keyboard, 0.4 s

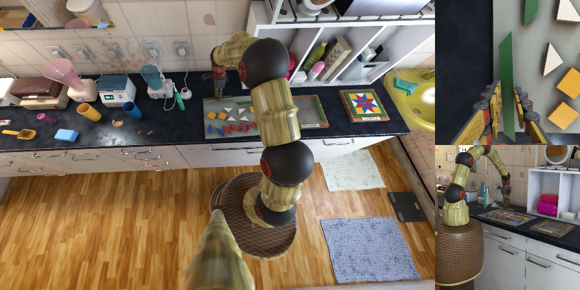R 11 757 622, 0 100 1, 15 1 -99, 20. Camera 811, 0 93 36, 100 0 0

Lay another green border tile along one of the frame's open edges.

> d80 r13 s24 e1 x4
